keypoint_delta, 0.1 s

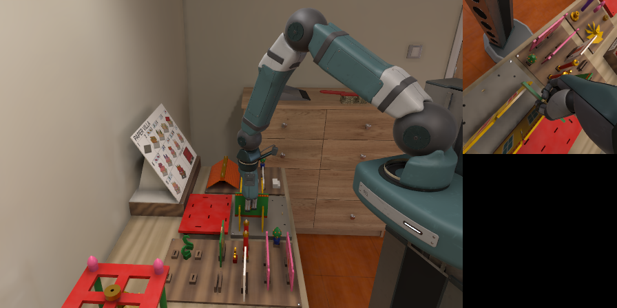R 60 616 989, -1 78 62, -4 62 -78, 0, tips 19 58 116, 22 64 94, 5 67 98. Base. Camera 745, 0 42 91, 100 1 0

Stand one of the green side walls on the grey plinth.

R500508499t502508494i500499501m500499501 B500500500
